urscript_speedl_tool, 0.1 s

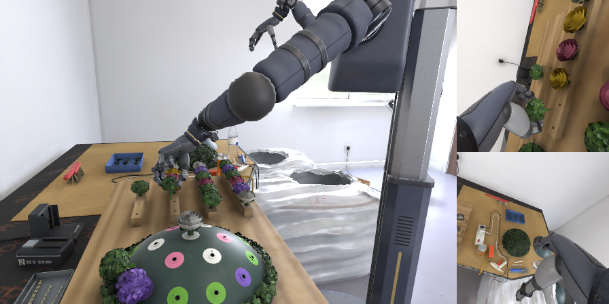R 160 -132 1441, 0 100 0, -93 0 37, 96, tips 15 -12 123, 21 106 124, 4 106 125, -13 107 122, -28 104 102. L -169 301 831, -11 89 -45, 96 -3 -28, 41, tips 15 -19 124, 23 -75 125, 6 -74 125, -10 -41 58, -21 -40 52. Base. Camera 471, 0 24 97, 100 -1 0

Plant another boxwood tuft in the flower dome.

speedl(in_tool([0.000, 0.000, 0.000, 0.00, 0.00, 0.00]), a=5) # right
rq_move(0) # right
set_thumb([0.000, 0.000, 0.000]) # right
set_index([0.000, 0.000, 0.000]) # right
set_middle([0.000, 0.000, 0.000]) # right
set_ring([0.000, 0.000, 0.000]) # right
set_little([0.000, 0.000, 0.000]) # right
speedl(in_tool([-0.202, 0.009, 0.065, -0.36, 0.18, 0.37]), a=5) # left
rq_move(187) # left
set_thumb([0.002, -0.011, 0.003]) # left
set_index([0.000, 0.000, 0.000]) # left
set_middle([0.000, 0.000, 0.000]) # left
set_ring([0.000, 0.000, 0.000]) # left
set_little([-0.003, -0.010, -0.009]) # left
set_base([0.000, 0.000, 0.00])
